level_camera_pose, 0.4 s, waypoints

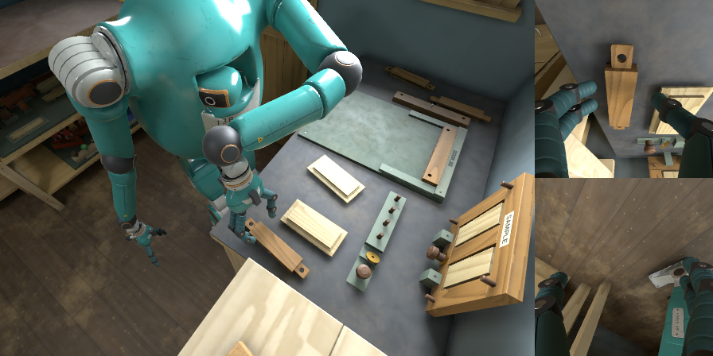R -495 1102 365, 22 97 -14, -12 17 98, 126, tips 0 -75 146, 12 74 147, -12 74 147. L -24 559 241, 25 94 -23, 69 -1 73, 62, tips 0 40 146, 12 -39 147, -12 -39 147. Base. Camera 1461, -1 83 55, 100 1 0
R376775341522597486488517598126t500500500i500500500m500500500 L494640310525594477569499573062t500500500i500500500m500500500 B500500500

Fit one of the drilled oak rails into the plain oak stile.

R376776341520597487487516598126 L494641310525594477569500573061t500499500i500499500m500499500
